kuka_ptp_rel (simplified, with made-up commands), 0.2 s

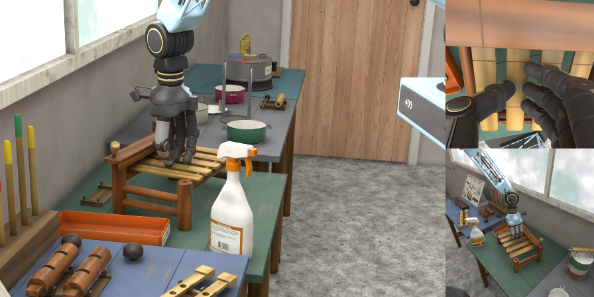R joints 8 49 -27 105 31 34 67, 627 -322 132, -3 -5 -100, -50 -86 6, 8, tips 0 -18 175, 30 14 178, 0 13 178, -30 13 178. Torso joints 468. Camera 698 1229 654, -12 -94 -31, -99 11 3

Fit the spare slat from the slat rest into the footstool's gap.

GRIP(0.0)
SET_thumb({thumb_x 0.0, thumb_y -2.7, thumb_z 1.3})
SET_index({index_x 0.0, index_y 1.7, index_z 0.2})
SET_middle({middle_x 0.0, middle_y 1.8, middle_z 0.2})
SET_ring({ring_x 0.0, ring_y 1.8, ring_z 1.1})
